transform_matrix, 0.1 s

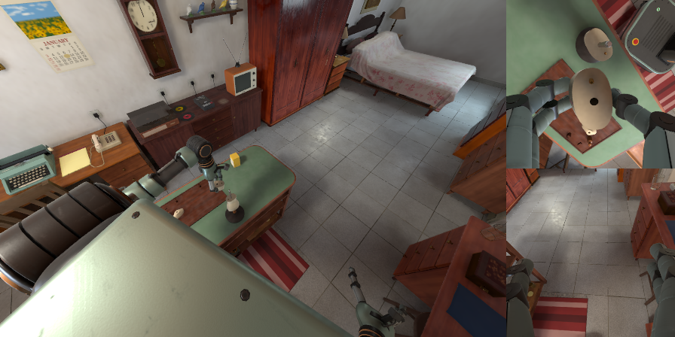R 329 -298 279, 85 -18 -50, -23 -97 -3, 126, tips 0 -75 146, 12 74 147, -12 74 147. L 396 376 285, 1 -10 -99, -87 -50 4, 36, tips 0 26 145, 12 -28 147, -12 -26 147. Base. Head 30 52. Camera 116 13 941, 53 32 -78, 50 -87 -1
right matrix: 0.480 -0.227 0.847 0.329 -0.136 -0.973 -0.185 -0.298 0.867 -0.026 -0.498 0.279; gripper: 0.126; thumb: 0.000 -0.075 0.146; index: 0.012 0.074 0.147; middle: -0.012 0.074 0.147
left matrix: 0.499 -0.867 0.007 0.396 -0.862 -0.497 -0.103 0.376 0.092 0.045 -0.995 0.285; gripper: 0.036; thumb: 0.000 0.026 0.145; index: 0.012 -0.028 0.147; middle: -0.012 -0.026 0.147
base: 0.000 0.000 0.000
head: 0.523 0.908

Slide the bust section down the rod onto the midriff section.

right matrix: 0.479 -0.227 0.848 0.328 -0.135 -0.973 -0.184 -0.298 0.867 -0.026 -0.497 0.279
left matrix: 0.707 -0.706 0.039 0.406 -0.700 -0.707 -0.102 0.345 0.099 0.045 -0.994 0.305; gripper: 0.021; thumb: 0.000 -0.001 0.134; index: 0.012 -0.006 0.140; middle: -0.012 -0.003 0.139
